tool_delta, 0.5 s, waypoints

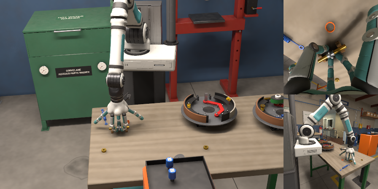R -147 985 1480, 0 100 0, 9 0 -100, 29, tips 0 -22 147, 113 -37 129, 13 18 147, -14 19 146, -113 -37 129. Base. Camera 1006, -2 48 88, 100 4 0

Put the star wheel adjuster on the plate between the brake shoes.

R500500499500500500478t500508498i500500501m497495499r503496499l501500500 B499499500
